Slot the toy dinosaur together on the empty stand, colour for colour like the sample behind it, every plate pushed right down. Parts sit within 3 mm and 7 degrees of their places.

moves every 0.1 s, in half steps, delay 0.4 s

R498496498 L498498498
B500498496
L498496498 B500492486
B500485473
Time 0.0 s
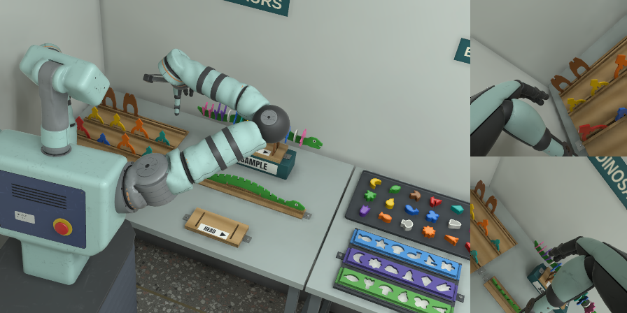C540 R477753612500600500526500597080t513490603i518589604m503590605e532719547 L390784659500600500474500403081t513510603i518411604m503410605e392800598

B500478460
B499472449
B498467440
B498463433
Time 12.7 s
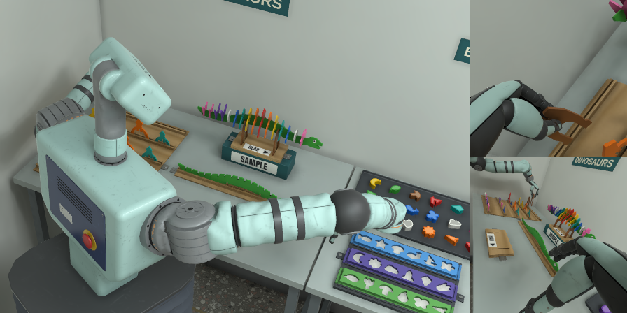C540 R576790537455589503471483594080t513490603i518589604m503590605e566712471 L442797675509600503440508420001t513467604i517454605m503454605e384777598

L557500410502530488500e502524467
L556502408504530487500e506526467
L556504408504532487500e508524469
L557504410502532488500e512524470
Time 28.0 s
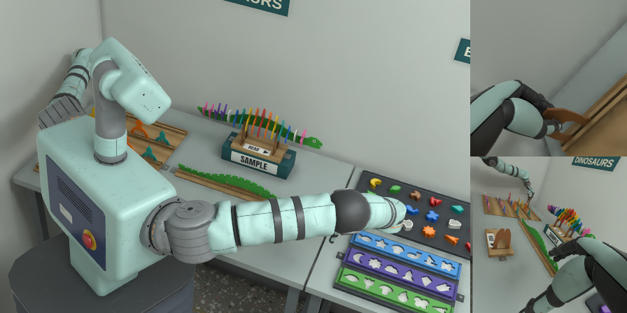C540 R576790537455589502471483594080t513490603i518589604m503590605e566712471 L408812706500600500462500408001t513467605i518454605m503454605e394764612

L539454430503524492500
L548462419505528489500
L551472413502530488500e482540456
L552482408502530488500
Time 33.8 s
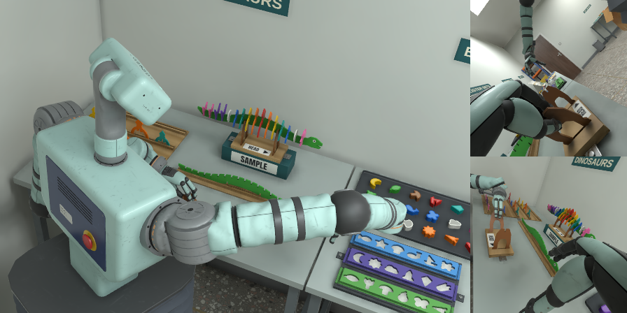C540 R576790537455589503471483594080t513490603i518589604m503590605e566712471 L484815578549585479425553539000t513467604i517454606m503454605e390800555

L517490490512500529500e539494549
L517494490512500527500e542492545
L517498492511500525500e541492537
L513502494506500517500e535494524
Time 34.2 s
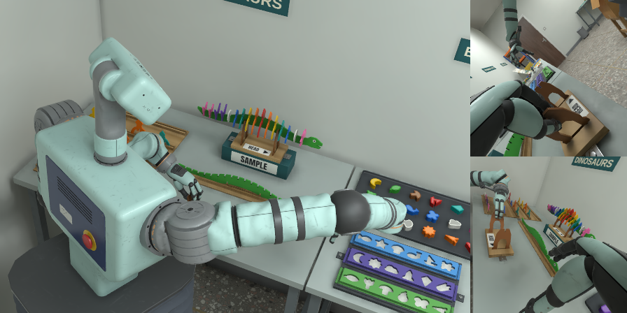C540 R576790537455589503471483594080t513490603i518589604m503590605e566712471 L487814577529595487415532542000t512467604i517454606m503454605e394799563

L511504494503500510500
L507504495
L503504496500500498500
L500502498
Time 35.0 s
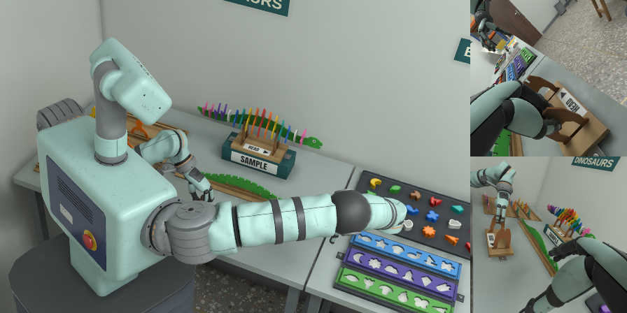C540 R576790537455589503471483594080t513490603i518589604m503590605e566712471 L493815574504600498410505544000t512467604i517454606m503454605e405798573

Lt500501500i500499500m500499500
Lt500501500i500499500m500498500
Lt500502500i500498500m500498500
Lt500502500i500497500m500497500
Lt500506500i500494500m500494500
Lt500507500i500494500m500493500
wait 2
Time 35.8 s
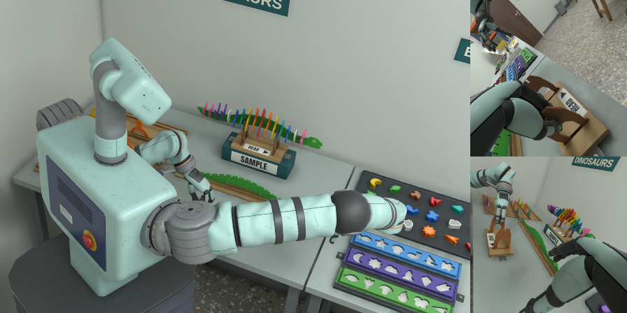C540 R576790537455589503471483594080t513490603i518589604m503590605e566712471 L493815574504600498410505544004t512469605i517452606m503452606e405798573

Lm501499500
hold
hold
hold
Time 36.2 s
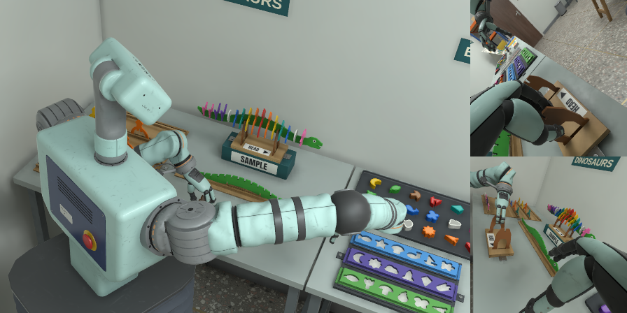C540 R576790537455589503471483594080t513490603i518589604m503590605e566712471 L493815574504600498410505544017t512475605i517446606m503446606e405798573

L498482500
L500466502500498500500
L503452510500492500500
L506444517500484500500e522490527
L510450527500474502500e523490521
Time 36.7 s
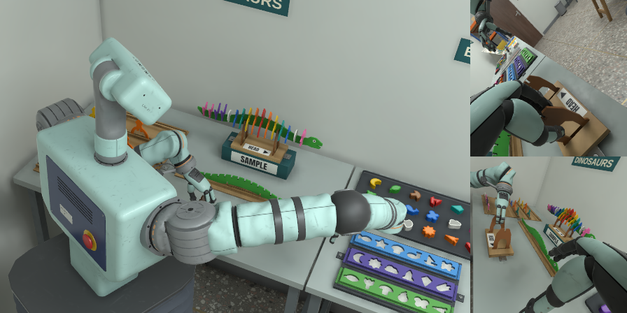C540 R576790537455589503471483594080t513490603i518589604m503590605e566712471 L493815574504600497410505544018t512476605i517446606m504445606e405798573

L513458535500466502500e525490519
L513468537500464502500e524492513
L515478536501464504500e523496509
L515486538501464504500e525496505
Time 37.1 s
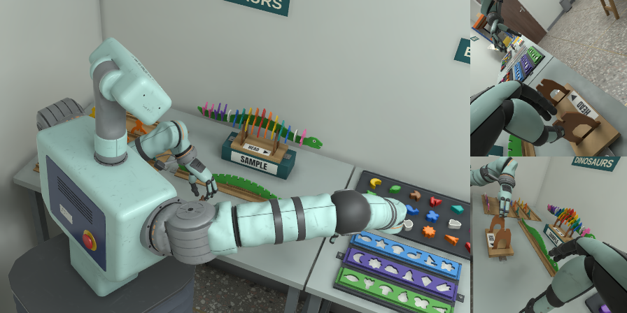C540 R576790537455589503471483594080t513490603i518589604m503590605e566712471 L494806577504600498408505538018t512476605i517446606m504445606e408796578

L515490538500464502500e522498501
L513492535502466502500e522500499
L510494531502470502500
L509496525502478502500
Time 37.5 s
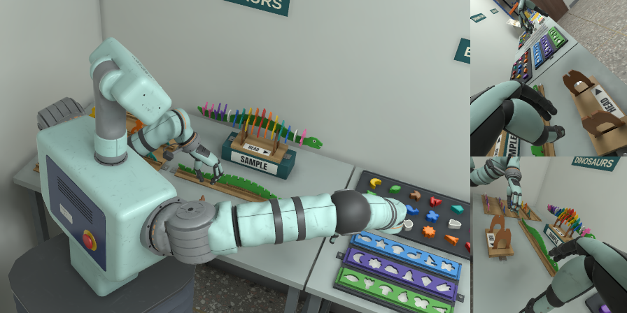C540 R576790537455589503471483594080t513490603i518589604m503590605e566712471 L498799585502600499401502512018t512476605i517446606m504445606e413794582

L506498515502484500500
L501498506500492500500
L498496500500498500500
hold
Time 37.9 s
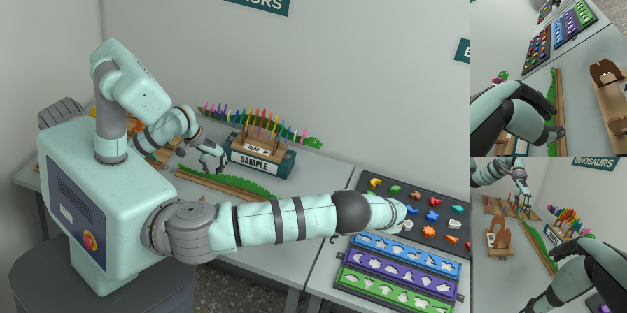C540 R576790537455589503471483594080t513490603i518589604m503590605e566712471 L501798593500600499401500486018t512476605i517446606m504445606e418794582

hold
B499499500
B492495500
B479487501
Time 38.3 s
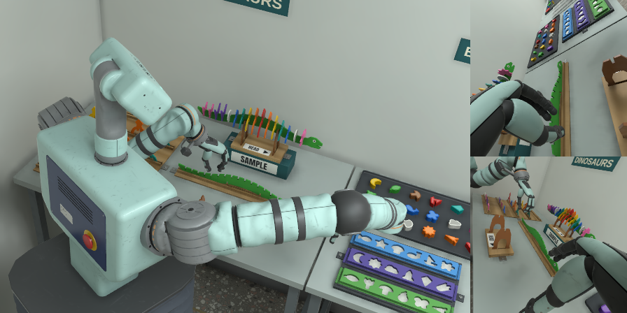C540 R576790537455589503471483594080t513490603i518589604m503590605e566712471 L502798595500600500402500479018t512476605i517446606m504445606e419794582

B468480501
B462476501
L496492486 B462477501
B469481501
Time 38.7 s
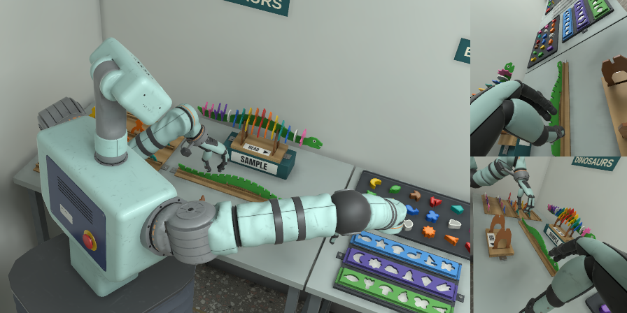C540 R576790536455589502471483594080t513490603i518589604m503590605e566712469 L502798594500600499402500479018t512476605i517446606m504445606e419794580

B483489501
hold
hold
hold
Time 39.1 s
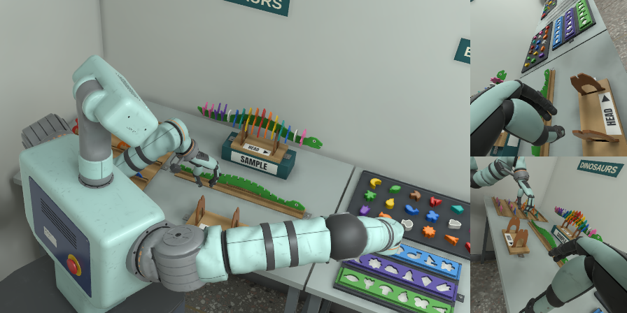C540 R570789517455589503471482594080t513490603i518589604m503590605e561712452 L495797575500600501402500479018t512476605i517446606m504445606e413794562

hold
hold
hold
hold
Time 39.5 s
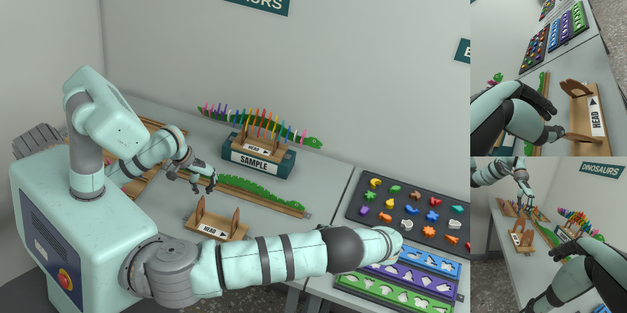C540 R569790514455589502471483594080t513490603i518589604m503590605e559713448 L495798572500600500402500479018t512476605i517446606m504445606e412794558

hold
hold
hold
L503498506500494500500
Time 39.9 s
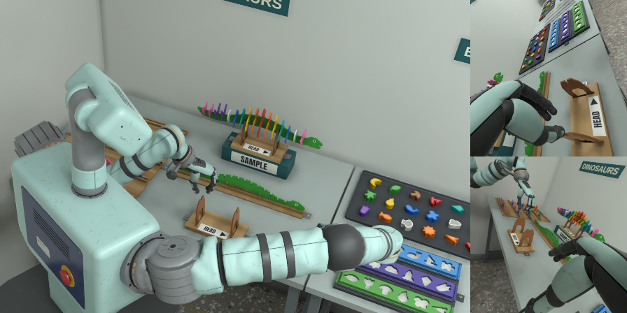C540 R569790513455589503471483594080t513490603i518589604m503590605e559712447 L494797571500600500402500479018t512476605i517446606m504445606e412794557

L510502513500488500500
L520506526500480500500
L529510536502472500500
L534512542502468500500
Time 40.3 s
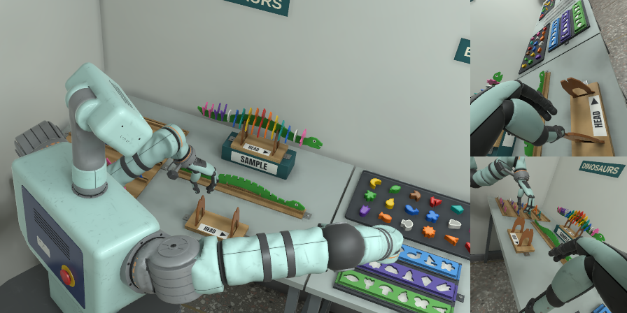C540 R569790514455589502471483594080t513490603i518589604m503590605e559712448 L495798572500600500402500478018t512476605i517446606m504445606e412794557

L536512544500466498500
L536512544500464498500
L536512544502464500500
L536512544502466500500e533478522
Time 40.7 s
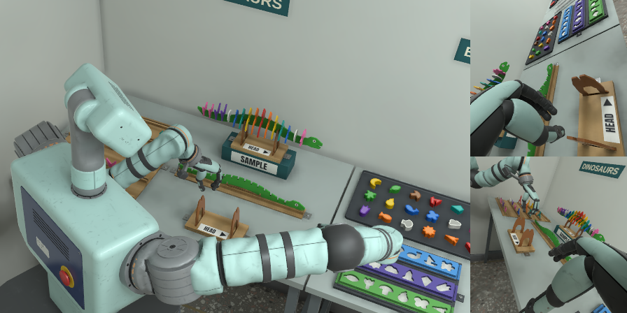C540 R569790513455589502471483594080t513490603i518589604m503590605e559712448 L499800577499600500407499464018t512476605i517446606m504445606e416793557

L536514546502466498500e532474528
L534516546502464498500e539474517
L536516544500464500500e541470519
L536514544502466500500e542464525
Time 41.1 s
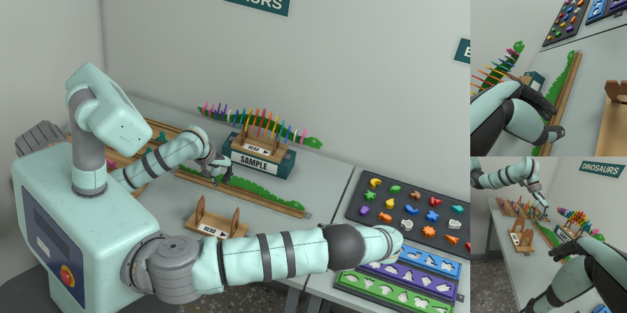C540 R569790514455589502471483594080t513490603i518589604m503590605e559712448 L508803587499600499419499441018t512476605i517446606m504445606e425791557

L534514544502466498500e545464518
L529514536502470498500e540464515
L522514529502476498500e533464518
L515512522500484498500e526474513
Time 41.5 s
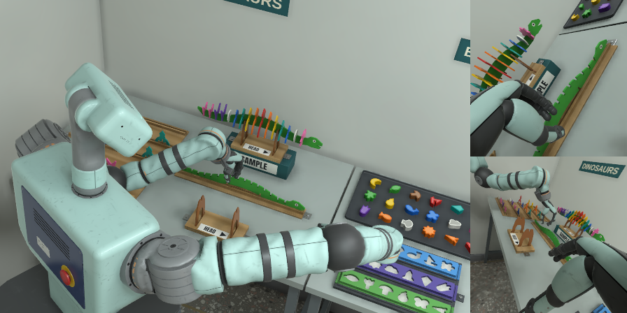C540 R569790514455589502471483594080t513490603i518589604m503590605e559712448 L516807597499600499438499422018t512476605i517446606m504445606e433785562

L508508513500490500500
L503502506
L498498500
hold
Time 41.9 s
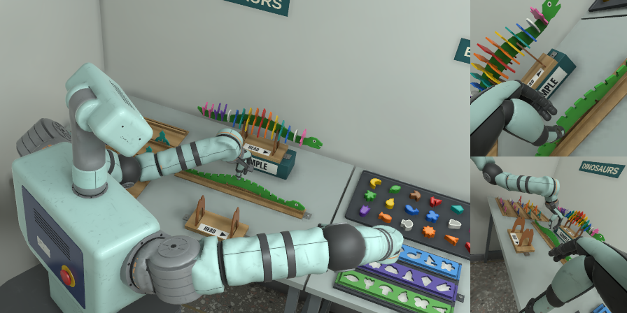C540 R569790513455589502471483594080t513490603i518589604m503590605e559712448 L523811606500600500457500410018t512476605i517446606m504445606e441778566

hold
hold
L498502500
L498508502
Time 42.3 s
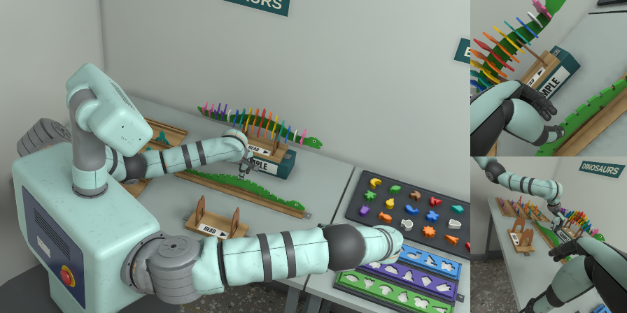C540 R569790513455589502471483594080t513490603i518589604m503590605e559712447 L525813608500600500461500408018t512476605i517446606m504445606e443776566

L498518502
L496526501t500496500i500504500m500503500
L496530499t501497499i500503499m500501499
L498528498500500498500t501495499i500504499m500502499
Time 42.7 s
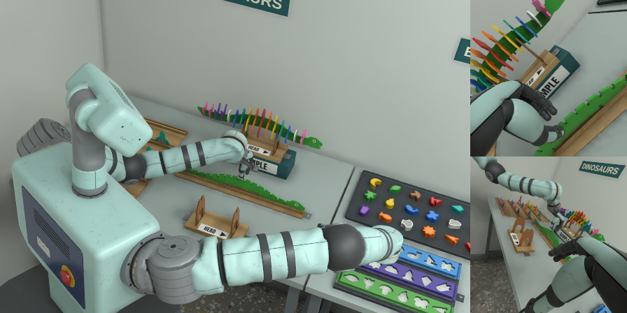C540 R569790513455589502471483594080t513490603i518589604m503590605e559712448 L525814608500600500461500408018t512476605i517446606m504445606e443776566

L498520500t500499500i500501500m500501500
L498512500t500497500i500503500
Lm500501500
L496498499t500499500i500501500m500502500
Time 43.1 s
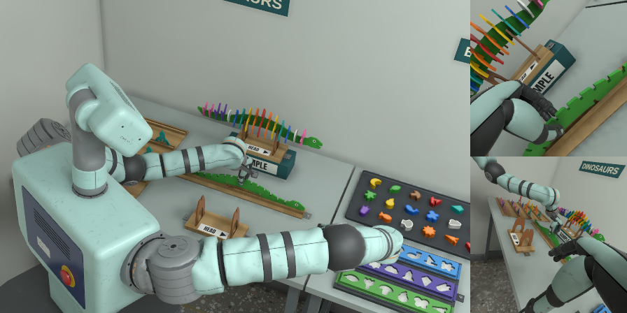C540 R569790513455589502471483594080t513490603i518589604m503590605e559712448 L525821608500600500461500408012t513473604i517449605m504447605e443777566

Lt500499500i500501500m500501500
Lt500498499i500502499m500501499
L498498500t500497500i500504500m500504500
hold
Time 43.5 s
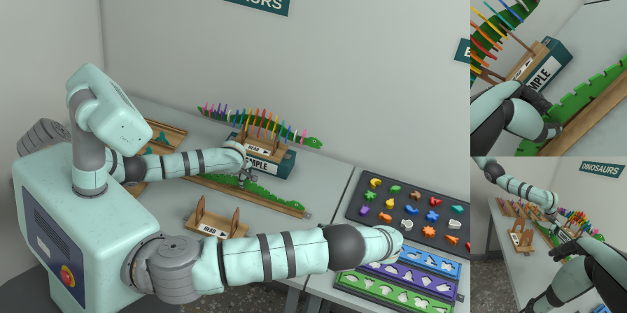C540 R569790513455589502471483594080t513490603i518589604m503590605e559712448 L525823608500600500461500408009t513471604i517451605m504448605e443777566

Lt500498501i500503501m500504501
Lt500502500i500501500m500505500
Li500499500m500505500
Lt500498499i500503499m500500499
Lt500493499i500504499m500499500
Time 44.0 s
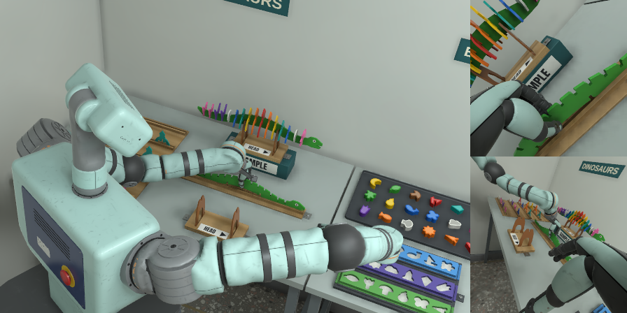C540 R569790513455589502471483594080t513490603i518589604m503590605e559712448 L525823608500600500461500408004t513469604i517454605m504451605e443777566

Lt500494499m500500499
Li500504499
hold
hold
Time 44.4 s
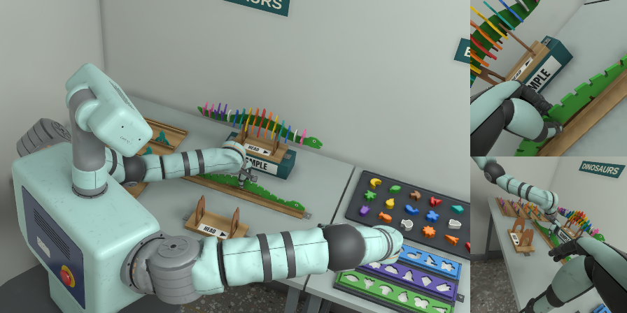C540 R569790513455589502471483594080t513490603i518589604m503590605e559712448 L525823608500600500461500408003t513470604i517454605m504455606e443777566

L498480500
L498462500
L496444499
L496432499
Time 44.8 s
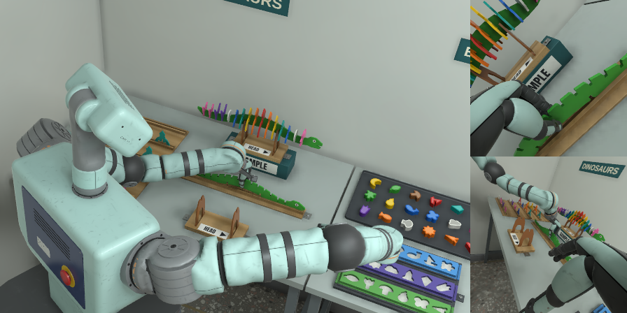C540 R569790513455589502471483594080t513490603i518589604m503590605e559712448 L525823608500600500461500408001t513468604i518455606m504454605e443777566

L496438499e507486509
L496450497
L490460485
L482468470
